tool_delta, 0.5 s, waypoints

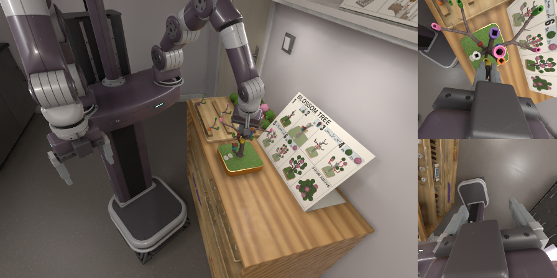R -283 433 373, 0 100 0, -71 0 -70, 94. L 169 500 645, 12 94 32, 95 -1 -32, 12. Base. Camera 701, 4 65 76, 100 -6 0

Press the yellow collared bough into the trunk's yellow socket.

R500499500500500500500 L492498526500500500488
